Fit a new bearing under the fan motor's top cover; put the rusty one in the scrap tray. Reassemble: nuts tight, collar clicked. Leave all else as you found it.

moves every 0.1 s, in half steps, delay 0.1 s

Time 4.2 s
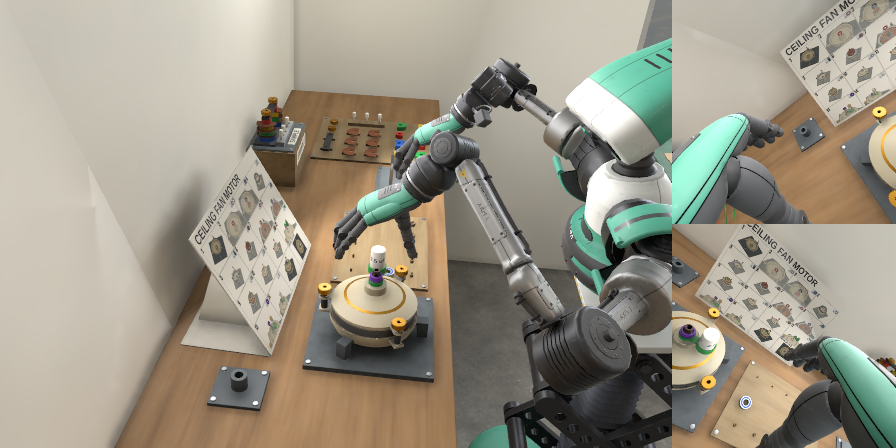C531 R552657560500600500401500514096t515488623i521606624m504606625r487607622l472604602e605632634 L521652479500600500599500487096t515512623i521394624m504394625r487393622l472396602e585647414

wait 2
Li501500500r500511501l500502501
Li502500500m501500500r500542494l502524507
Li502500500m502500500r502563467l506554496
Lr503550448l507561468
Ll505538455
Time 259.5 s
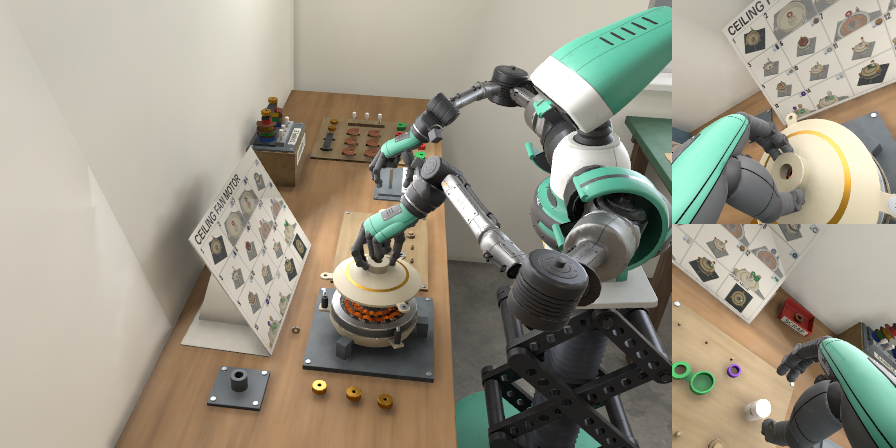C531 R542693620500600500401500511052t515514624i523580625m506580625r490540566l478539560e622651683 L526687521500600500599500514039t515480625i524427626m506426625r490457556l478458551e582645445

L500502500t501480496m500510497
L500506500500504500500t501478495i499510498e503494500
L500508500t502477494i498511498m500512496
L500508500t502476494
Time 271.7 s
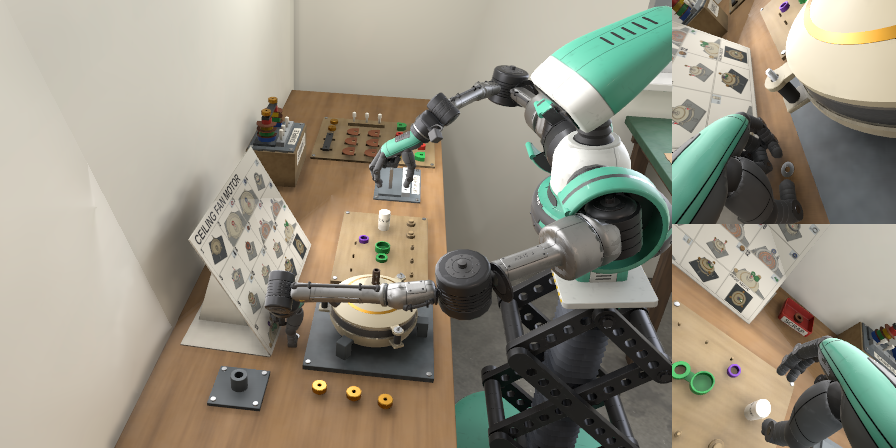C531 R542693620500600500401500511052t515514624i523580625m506580625r490540566l478539560e622651683 L484733516501600500498500400014t517474606i517432606m506457573r490460565l479461559e560669481

L500504500t503477490i505522488m500500497r500500497l501500497
Lt500504501i499495502m500500501r500500501l500500501
hold
Lt499514505
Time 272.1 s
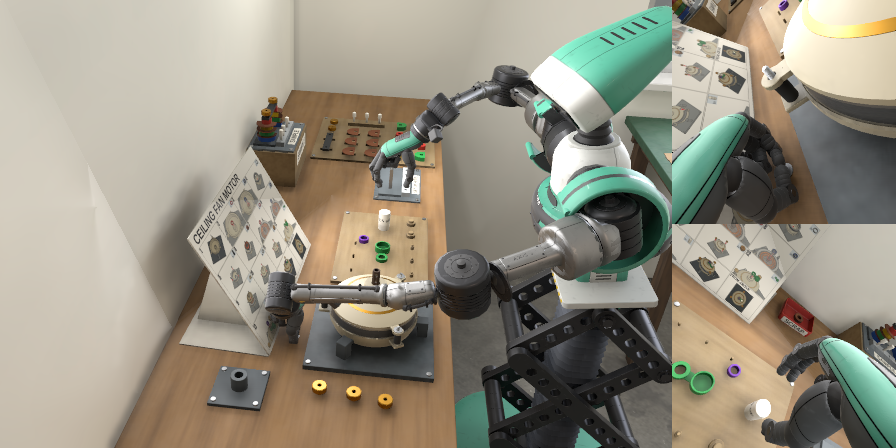C531 R542693620500600500401500511052t515514624i523580625m506580625r490540566l478539560e622651683 L484734517501600500497500400000t518461601i520446601m506457571r490460564l479461557e560670481

Ll500500502
L500500500l500500501
hold
L500502500l500500499
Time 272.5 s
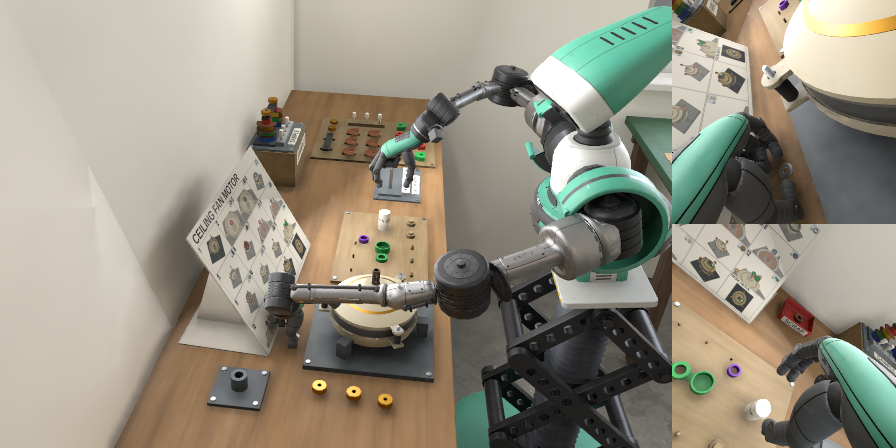C531 R542693620500600500401500511052t515514624i523580625m506580625r490540566l478539560e622651683 L484734517501600500498500400015t517474606i517432608m506457574r490460566l479461560e560670481

hold
L502502501
L502502501
L500502500
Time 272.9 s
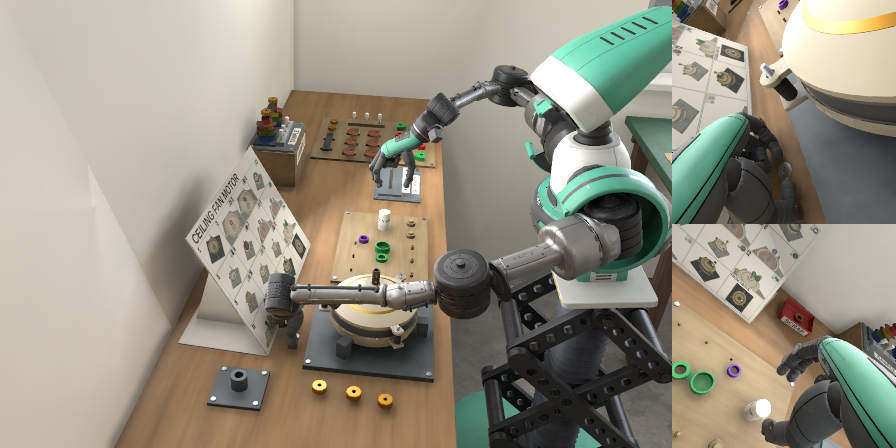C531 R542693620500600500401500511052t515514624i523580625m506580625r490540566l478539560e622651683 L484735517501600500497500400015t517474606i517432608m506457574r490460566l478461559e560670482

hold
L500502500
hold
Ll501500500
hold
L501502498500500506500
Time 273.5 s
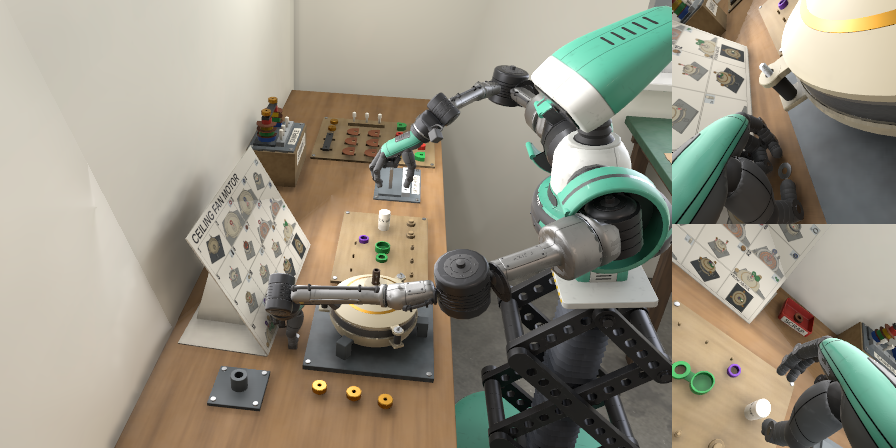C531 R542693620500600500401500511052t515514624i523580625m506580625r490540566l478539560e622651683 L484735517500600500497500400015t517474606i517432607m506457574r490460566l479461559e560670482

L501502498501500514500
L501502498500500513500i500499501
L501502498500500506500
hold
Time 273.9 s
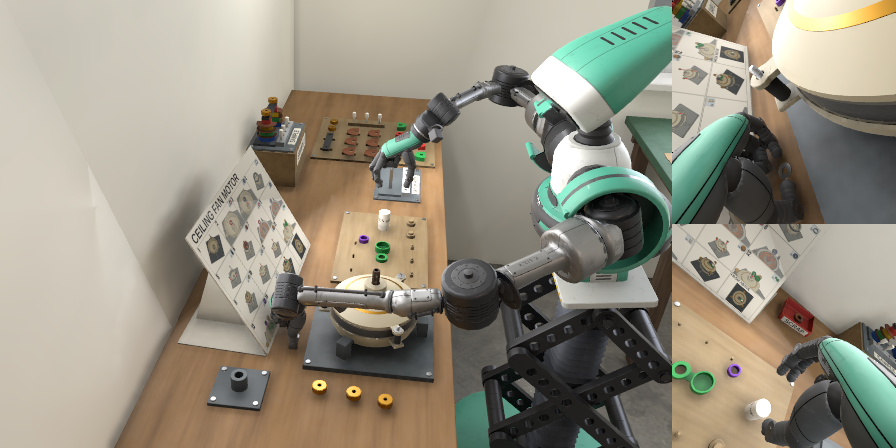C531 R542693620500600500401500511052t515514624i523580625m506580625r490540566l478539560e622651683 L484735517493600500497500400015t517474606i517432607m506457574r490460566l479461559e562671476

Li500499501
Li500499502
hold
Li499499502
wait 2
Lt500496500i500504500
Lt500495500i501505500
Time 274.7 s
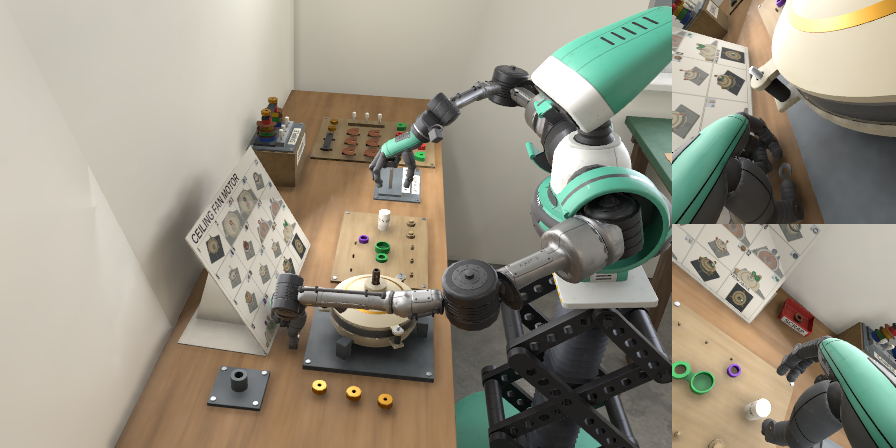C531 R542693620500600500401500511052t515514624i523580625m506580625r490540566l478539560e622651683 L484735517493600501497501400015t517474606i517432608m506457574r490460566l479461559e562671475

L500502497
Li501505500
Lt500499500i500504500
L500500500t500498500i500504500
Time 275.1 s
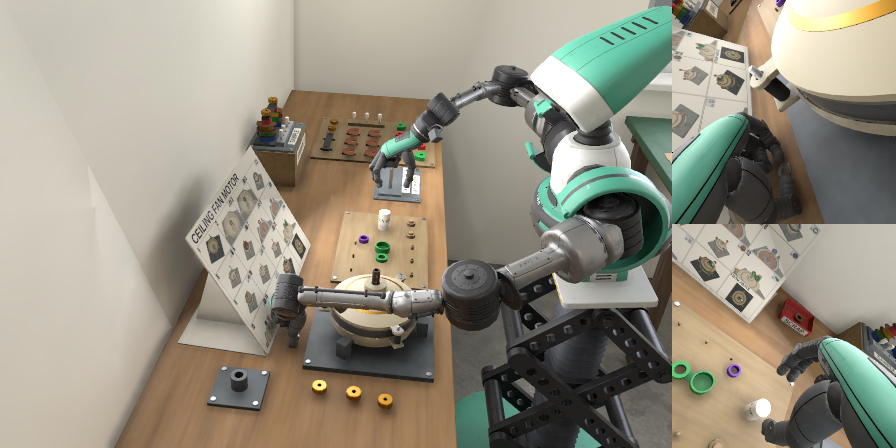C531 R542693620500600500401500511052t515514624i523580625m506580625r490540566l478539560e622651683 L484735517493600501497501400007t517470606i518437607m506457574r490460566l479461559e562671475

Lt500497500i500504500
Lt500496500i500504501
Lt500501500i500501500
Lt500498498i500502498m500500499r500500499l500500499
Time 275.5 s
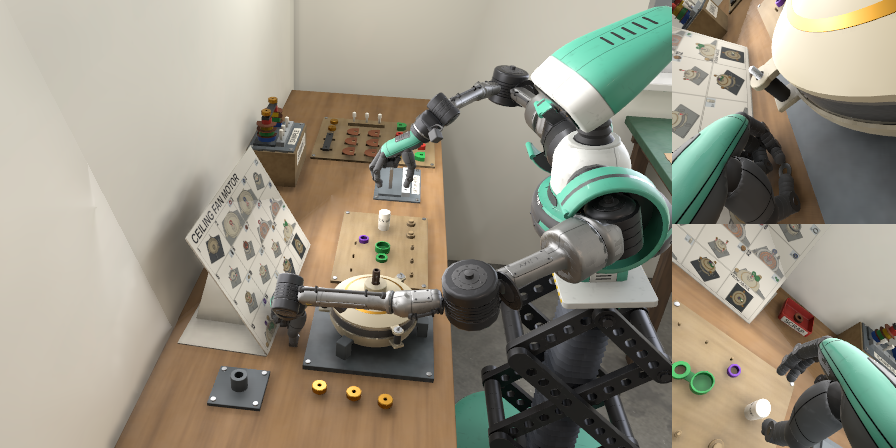C531 R542693620500600500401500511052t515514624i523580625m506580625r490540566l478539560e622651683 L484735517493600501497500400004t517468607i518441608m506457574r490460566l479461559e562671475

Lt501497498i501503498m500500497r500500497l500500497
Lt501495498
Lm500500497r500500497l501500497
L500502500m500500497r500500497
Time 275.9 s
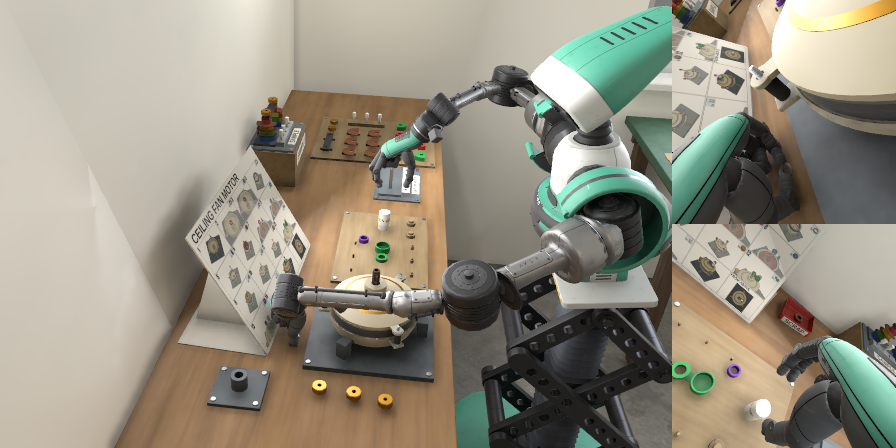C531 R542693620500600500401500511052t515514624i523580625m506580625r490540566l478539560e622651683 L484735517493600501497500400003t518468606i519441607m506457571r490460563l479461557e562671475

Li500503499m500500497l500500498
Lm500500497r500500497l500500498
hold
Lm500500497r500499498l500499498
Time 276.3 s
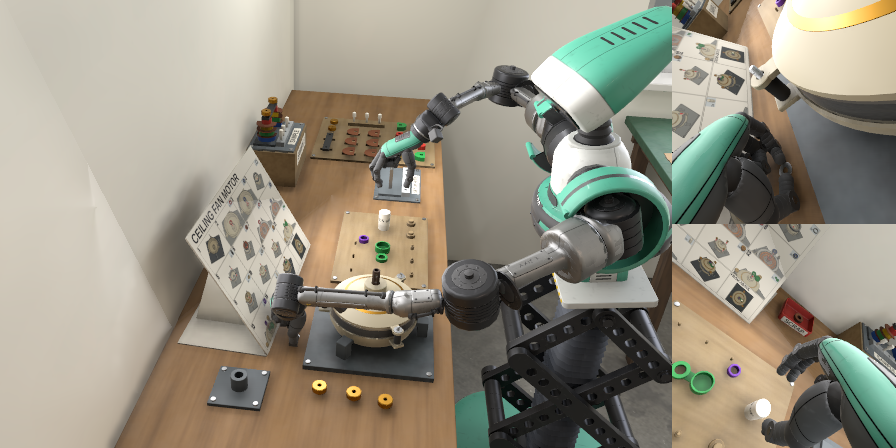C531 R542693620500600500401500511052t515514624i523580625m506580625r490540566l478539560e622651683 L484735517493600501497500400003t518467607i518441607m506457567r490460560l479461554e562671475

hold
hold
L500494500i500503500m500499499r499499499l500499499
L500488500
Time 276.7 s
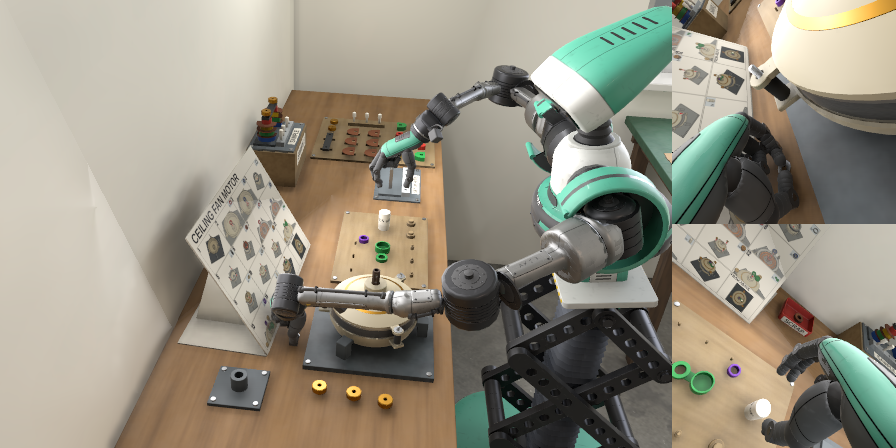C531 R542693620500600500401500511052t515514624i523580625m506580625r490540566l478539560e622651683 L484735517493600501497500400000t518465605i519444606m506457565r490459558l479460553e562671475

L500484500t500499500i500502500r500499499
L502484501t500498500i500502500
L501486498t499498502i500503502m500501510r500501509l501502508
Lt499497502
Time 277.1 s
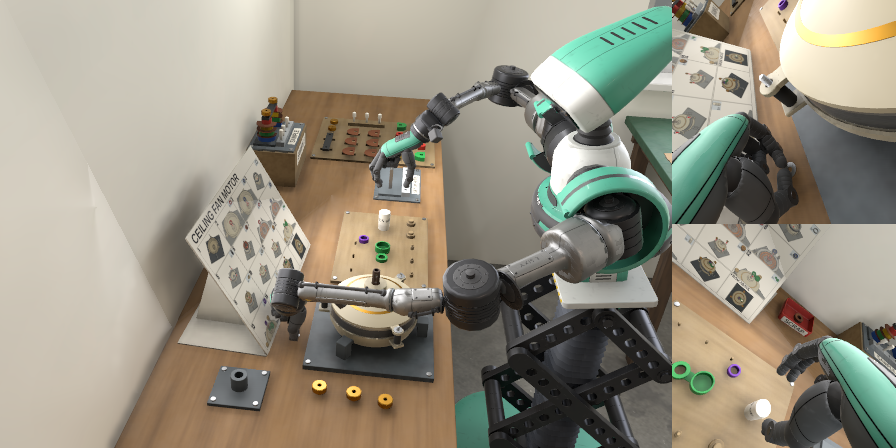C531 R542693620500600500401500511052t515514624i523580625m506580625r490540566l478539560e622651683 L484732517493600501497500400000t518463605i519446606m506456564r490458558l478459552e562670474

L500498500t499497501i500503501r500501507
L500500500t500500501i500497500
Lt500507500i499491499
Lt500512501i498486499
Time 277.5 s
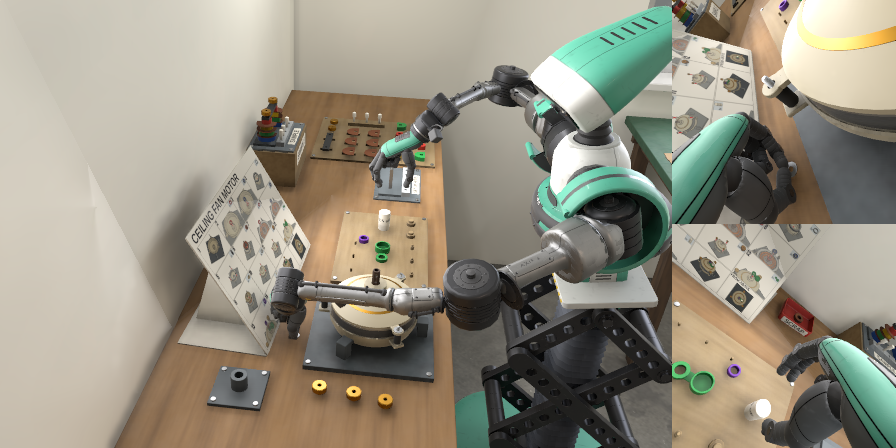C531 R542693620500600500401500511052t515514624i523580625m506580625r490540566l478539560e622651683 L484732517493600501497500400000t517461607i519446608m506457574r490460566l479461560e562670474

Lt500513500i498487500
Lt500508500
hold
hold
